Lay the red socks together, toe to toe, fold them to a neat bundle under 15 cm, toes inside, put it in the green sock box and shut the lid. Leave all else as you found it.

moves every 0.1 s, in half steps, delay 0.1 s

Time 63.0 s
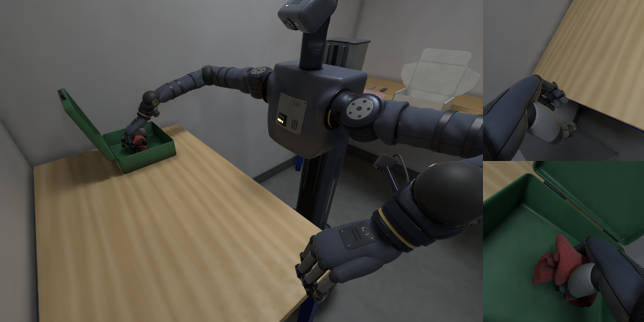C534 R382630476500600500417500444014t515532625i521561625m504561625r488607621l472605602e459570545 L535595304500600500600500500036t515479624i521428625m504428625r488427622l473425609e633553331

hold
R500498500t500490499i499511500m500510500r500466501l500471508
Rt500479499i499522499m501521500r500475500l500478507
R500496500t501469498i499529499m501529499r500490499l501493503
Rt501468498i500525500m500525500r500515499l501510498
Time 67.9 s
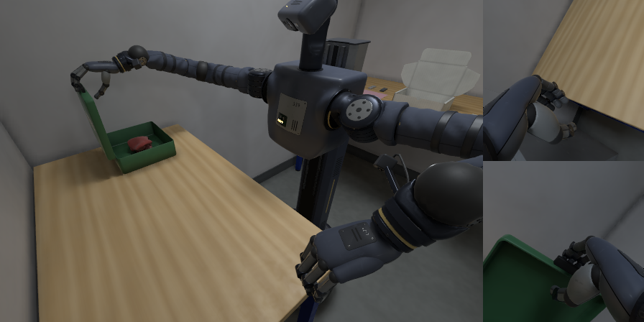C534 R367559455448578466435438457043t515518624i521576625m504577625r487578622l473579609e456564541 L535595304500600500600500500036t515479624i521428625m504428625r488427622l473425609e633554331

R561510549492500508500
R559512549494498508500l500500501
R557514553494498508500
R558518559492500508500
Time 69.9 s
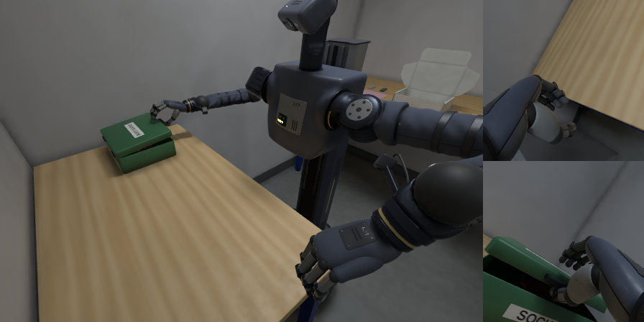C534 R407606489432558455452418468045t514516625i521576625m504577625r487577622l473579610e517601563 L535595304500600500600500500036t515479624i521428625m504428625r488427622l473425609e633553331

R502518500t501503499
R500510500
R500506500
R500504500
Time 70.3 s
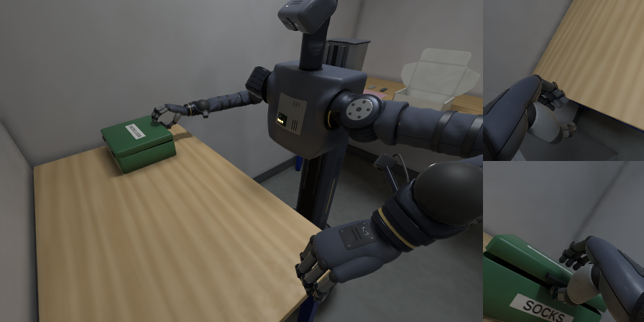C534 R407609489432558454452418468044t515518624i521576625m504577625r487577622l473579610e517602562 L535595304500600500600500500036t515479624i521428625m504428625r488427622l473425609e633553331

R500504500
R502506500
R502506500
R500506500
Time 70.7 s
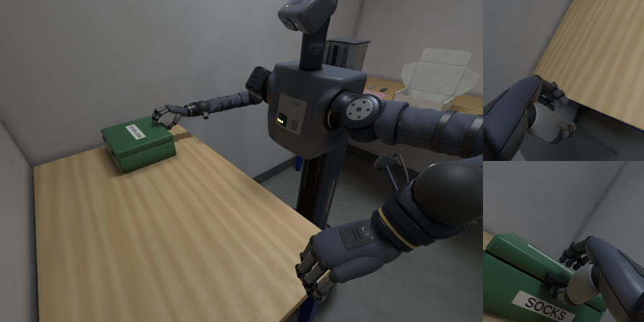C534 R407610489432558454452418468043t515518624i521576625m504577625r487577622l473579610e518603562 L535595304500600500600500500036t515479624i521428625m504428625r488427622l473425609e633553331

R500506500
R500506500
Rt500501500
hold
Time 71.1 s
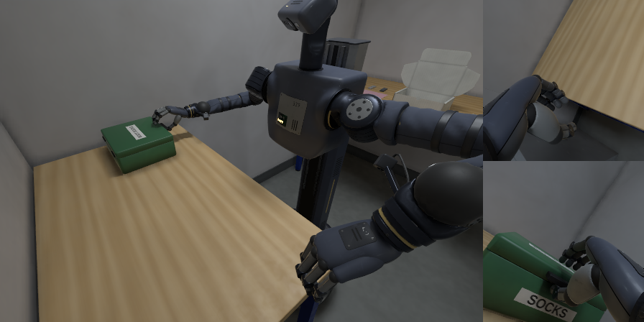C534 R407611489432558454452418468042t515519624i521576625m504577625r487577622l473579610e518603562 L535595304500600500600500500036t515479624i521428625m504428625r488427622l473425609e633553331

Rt500499500
hold
R504500502t500494500i500504500m500504500r500504500l500504500
R519498515t500491500i500508500m500508500r500508500l500508500
R536492526502500498500
R545468523506500492500
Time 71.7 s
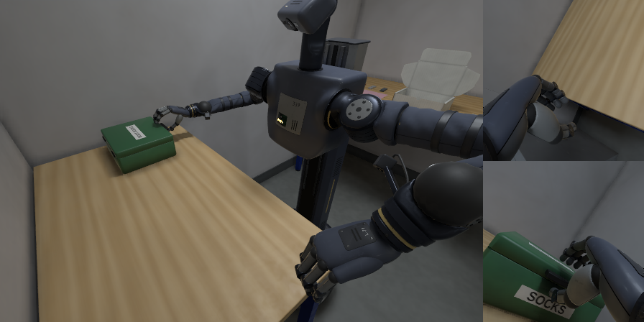C534 R411611492433558455451419468057t515511624i521583625m504583625r487584622l473587610e522600563 L535595304500600500600500500036t515479624i521428625m504428625r488427622l473425609e633553331

R547440511511500483500r500501500
R544426499515500479500
R538424492515500477500
R527438490511500481500
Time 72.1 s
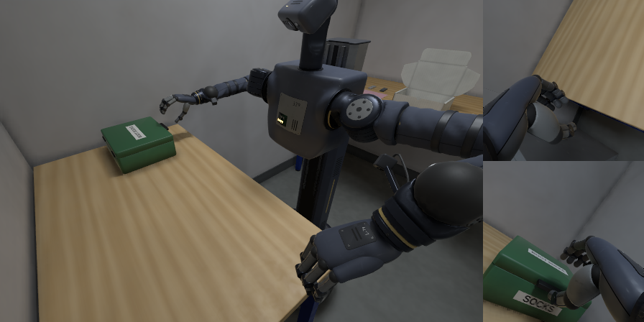C534 R421597493442571461440430461060t515510624i521584625m504584625r487585622l473587610e526575570 L535595304500600500600500500036t515479624i521428625m504428625r488427622l473425609e633553331

R520458493509500487500e500426506
R508478498e500464500
Re500488500
hold
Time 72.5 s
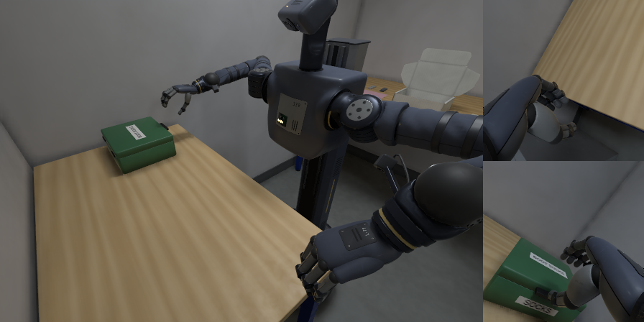C534 R423591492446576464437435458060t515510624i521584625m504584625r487585622l473587610e526565571 L535595304500600500600500500036t515479624i521428625m504428625r488427622l473425609e633554331

hold
hold
hold
hold
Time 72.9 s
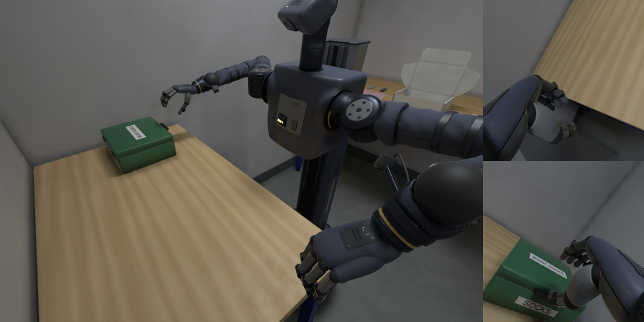C534 R423591492446576464437435458060t515510624i521584625m504584625r487585622l473587610e526565571 L535595304500600500600500500036t515479624i521428625m504428625r488427622l473425609e633554331

hold
hold
R502500500
hold
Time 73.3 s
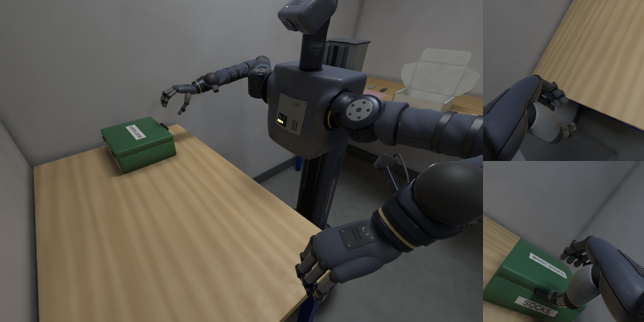C534 R423591492446576464437435458060t515510624i521584625m504584625r487585622l473587610e526565571 L535595304500600500600500500036t515479624i521428625m504428625r488427622l473425609e633554331

done
